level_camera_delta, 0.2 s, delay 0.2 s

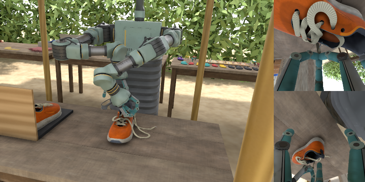R -77 407 1143, 5 100 -6, 99 -4 14, 142, tips 0 -82 147, 71 41 147, -70 41 147. L 5 439 975, 59 78 21, -56 20 80, 0, tips 0 6 134, 6 -4 135, -5 -5 135. Base. Camera 535, 1 32 95, 100 -5 0

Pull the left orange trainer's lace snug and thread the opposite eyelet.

R489521466500500500500t500500500i500500500m499500501 L500500501500500500500t500491493i488507490m512508489 B500500500
